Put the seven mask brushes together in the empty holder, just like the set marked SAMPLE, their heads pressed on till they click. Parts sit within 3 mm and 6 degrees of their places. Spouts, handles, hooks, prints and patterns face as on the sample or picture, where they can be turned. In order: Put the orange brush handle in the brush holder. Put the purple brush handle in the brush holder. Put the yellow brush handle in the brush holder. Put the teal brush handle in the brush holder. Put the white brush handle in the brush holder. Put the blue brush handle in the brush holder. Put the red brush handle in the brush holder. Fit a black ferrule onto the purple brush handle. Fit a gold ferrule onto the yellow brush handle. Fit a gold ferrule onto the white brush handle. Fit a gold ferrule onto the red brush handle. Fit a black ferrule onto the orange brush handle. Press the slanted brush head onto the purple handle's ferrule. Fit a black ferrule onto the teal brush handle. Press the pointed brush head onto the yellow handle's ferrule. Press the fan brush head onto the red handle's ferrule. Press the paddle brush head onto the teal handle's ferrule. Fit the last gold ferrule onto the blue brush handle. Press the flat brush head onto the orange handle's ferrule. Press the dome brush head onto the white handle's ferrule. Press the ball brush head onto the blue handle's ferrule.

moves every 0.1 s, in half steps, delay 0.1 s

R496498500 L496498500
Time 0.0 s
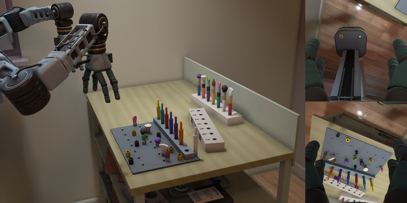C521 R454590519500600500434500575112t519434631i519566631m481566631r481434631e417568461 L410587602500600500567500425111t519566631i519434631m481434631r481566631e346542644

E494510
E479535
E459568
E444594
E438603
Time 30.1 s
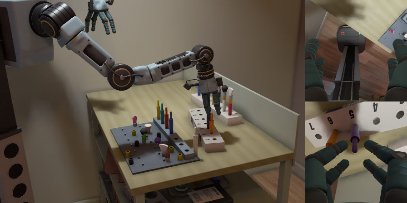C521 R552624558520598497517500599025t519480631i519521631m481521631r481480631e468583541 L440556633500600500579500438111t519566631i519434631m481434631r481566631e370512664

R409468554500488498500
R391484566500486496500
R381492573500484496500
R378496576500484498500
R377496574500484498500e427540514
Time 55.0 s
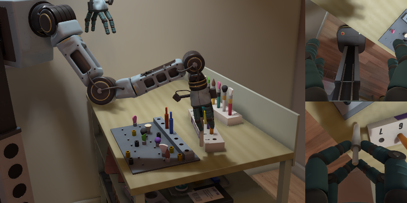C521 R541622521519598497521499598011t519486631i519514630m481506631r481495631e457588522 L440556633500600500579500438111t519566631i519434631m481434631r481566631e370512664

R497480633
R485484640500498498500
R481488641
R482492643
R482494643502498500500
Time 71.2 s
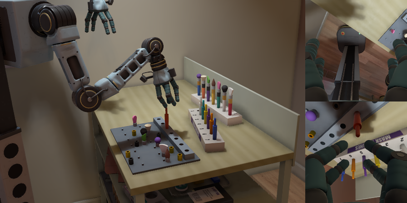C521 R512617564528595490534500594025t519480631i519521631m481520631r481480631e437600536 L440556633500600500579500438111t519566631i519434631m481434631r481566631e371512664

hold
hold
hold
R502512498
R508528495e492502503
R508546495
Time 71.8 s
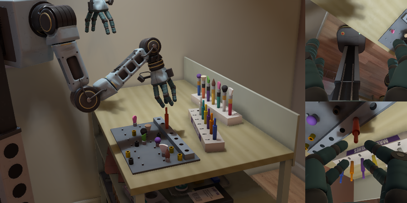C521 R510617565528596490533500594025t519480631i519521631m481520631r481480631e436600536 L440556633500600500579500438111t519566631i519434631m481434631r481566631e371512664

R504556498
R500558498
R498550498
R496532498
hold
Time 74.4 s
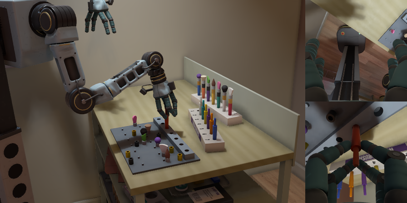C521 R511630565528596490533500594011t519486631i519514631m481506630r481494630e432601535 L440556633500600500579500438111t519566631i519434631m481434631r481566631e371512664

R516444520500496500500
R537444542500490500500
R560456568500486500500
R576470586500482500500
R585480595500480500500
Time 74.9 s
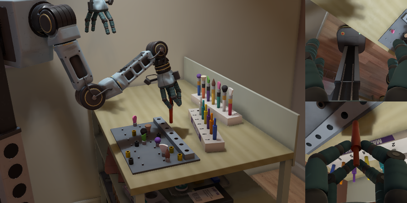C521 R518621572528596492528500596011t519486631i519514631m481506630r481494630e440599539 L440556633500600500579500438111t519566631i519434631m481434631r481566631e371512664

R590484601502478498500
R590486603502478498500
R590486603502478498500
R588492601502478498500
R583498595502478498500
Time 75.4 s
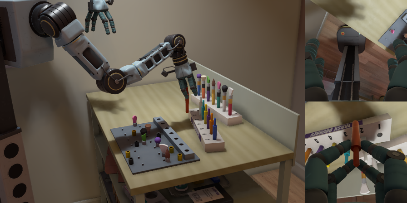C521 R536619592528596495515501599011t519486631i519514631m481506630r481494630e458590552 L440556633500600500579500438111t519566631i519434631m481434631r481566631e370512664

R567508577502482498500
R546514555502486498500
R526514531
hold
hold
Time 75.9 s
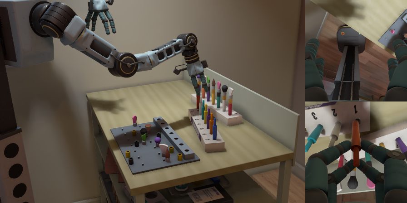C521 R548621605529596498505500600011t519486631i519514631m481506630r481494630e468578563 L440556634500600500579500438111t519566631i519434631m481434631r481566631e370512664

hold
R496498500
R496498500
R496498500
R496502502
R496506502
R496508502
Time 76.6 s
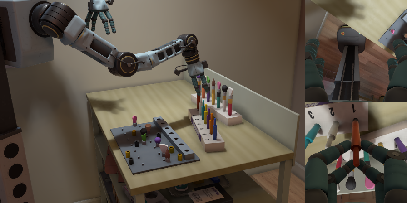C521 R548621605529596499504500600011t519486631i519514631m481506630r481494630e468578564 L440556633500600500579500438111t519566631i519434631m481434631r481566631e370512664

R498510502
R498510500
R498510500
R496510498
R496512498
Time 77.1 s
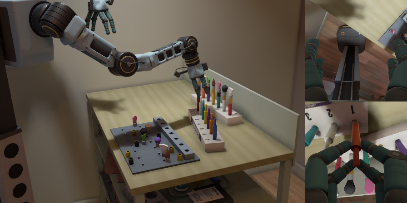C521 R548624606529596499504500600011t519486631i519514631m481506630r481494630e468578564 L440556633500600500579500438111t519566631i519434631m481434631r481566631e370512664

R496512498
R496514498
R496514498
R496514498
R496512500
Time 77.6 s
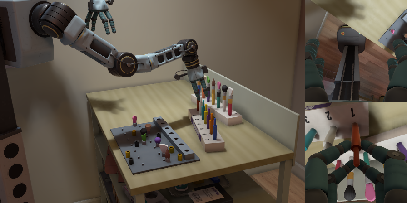C521 R548627606529596499504500600011t519486630i519514631m481506630r481494630e468578564 L440556633500600500579500438111t519566631i519434631m481434631r481566631e370512664

R498512500
R498512498
R496512498
R496508498
hold
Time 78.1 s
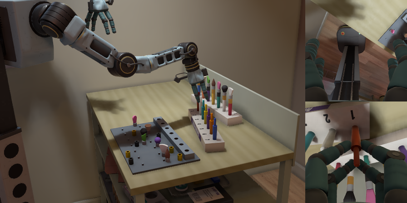C521 R548630606529596499504500600011t519486630i519514631m481506630r481494630e467578564 L440556633500600500579500438111t519566631i519434631m481434631r481566631e370512664

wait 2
Rt500503499i500494498m500495498r500505498
Rt500499500i500499500m500501500r500500501
Rt500498500i500502500m500502500r500498500
Rt500496500i500504500m500504500r500496500
Rt500493500i500508500m500512500r500489500
Rt500493500m500512500r500489500
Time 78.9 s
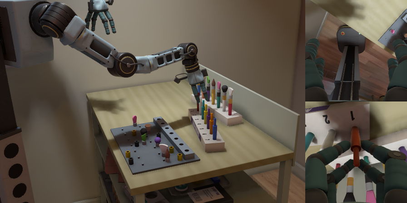C521 R548630606529596499504500600017t519483631i519516631m481509631r481491631e467579564 L440556633500600500579500438111t519566631i519434631m481434631r481566631e370512664

Rt500498500i500503500r500491500
Rr500495500
R496486498r500497500
R496466498
R496444498
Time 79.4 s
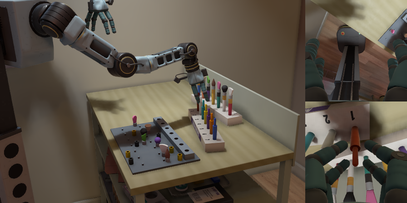C521 R548630606529596499504500600025t519480631i519521631m481520631r481481631e467579564 L440556633500600500579500438111t519566631i519434631m481434631r481566631e370512664

R493426495500500498500e500496504
R475430479500502496500
R446452452499506492500
R421482426499508488500
R406508412498508486500
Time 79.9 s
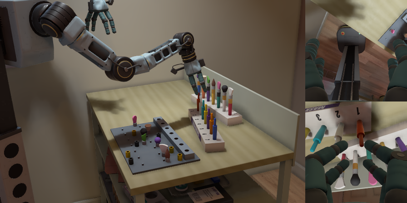C521 R544618602532595499506500600025t519480631i519521631m481520631r481480631e465582561 L440556634500600500579500438111t519566631i519434631m481434631r481566631e370512664

R401522404498510486500
R399530403498510486500
R397532403496510486500
R397534403496510484500e383544408
R397534403496510484500
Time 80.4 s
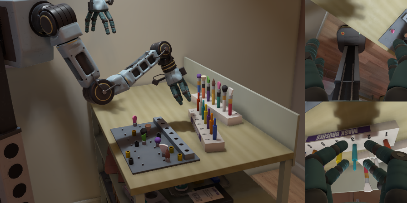C521 R525623583542591496511499599025t519480631i519521631m481520631r481480631e447597543 L440556633500600500579500438111t519566631i519434631m481434631r481566631e370512664

R397534403496510484500
R399532405496510486500
R401532406496510486500
R412528415497510488500
R428522431497508490500
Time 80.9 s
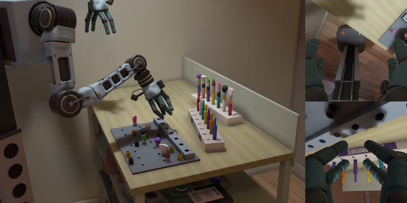C521 R506629564550586492518499598025t519480631i519521631m481520631r481480631e422600524 L440556633500600500579500438111t519566631i519434631m481434631r481566631e371512664

R451514453497506492500
R471508473
hold
hold
hold
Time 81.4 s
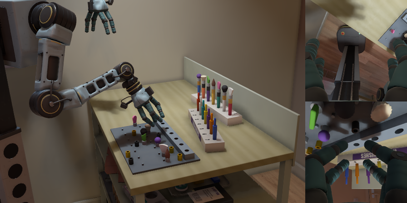C521 R498632557554584489521500598025t519480631i519521631m481520631r481480631e409596516 L440556633500600500579500438111t519566631i519434631m481434631r481566631e371512664

hold
R512508497
R525518493
R526540495
R516556496
R506560497
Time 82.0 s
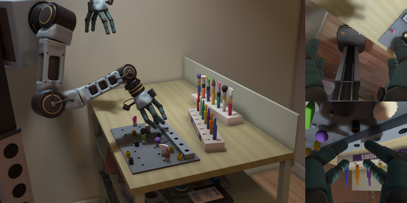C521 R501635556553584489521500598025t519480631i519521631m481520631r481480631e411597516 L440556633500600500579500438111t519566631i519434631m481434631r481566631e371512664

R498554498500498500500
R496538498
hold
hold
hold
